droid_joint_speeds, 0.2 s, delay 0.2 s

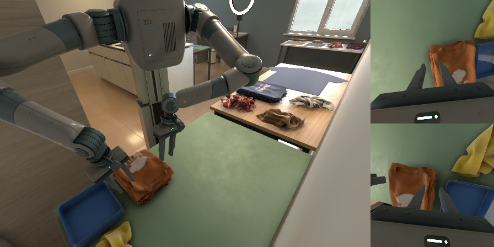R joints 80 63 -121 111 80 -48 33, 447 -357 128, -6 20 -98, 26 -95 -20, 47. L joints 69 1 -111 105 55 -67 129, 392 -153 128, 5 -20 -98, 26 -94 21, 44. Torso joints 886. Base. Camera 936 -346 699, -72 40 -57, 51 86 -4

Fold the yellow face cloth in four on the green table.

[0.08, 0.05, 0.04, 0.04, 0.07, -0.10, -0.04, 0.64, 0.06, 0.03, 0.05, 0.10, 0.05, -0.06, 0.02, 0.65, 0.000, 0.000, 0.000, 0.00]
